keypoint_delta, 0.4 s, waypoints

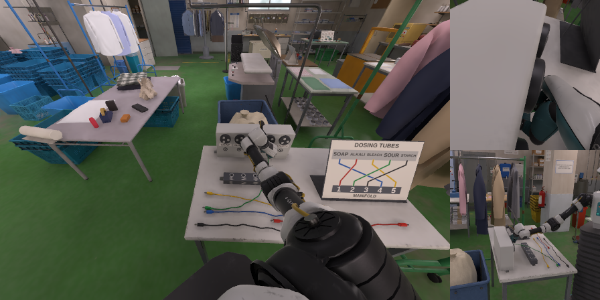R 254 634 668, -7 92 39, 98 14 -14, 0, tips 15 37 104, 18 59 107, 6 45 63, -10 43 56, -22 42 50. Base. Head -36 42. Camera 1517, 0 67 74, 100 0 0

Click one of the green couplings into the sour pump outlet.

R499500508503499502494498504t507519488i505479486m500500500r500500500l500500500 B500500500
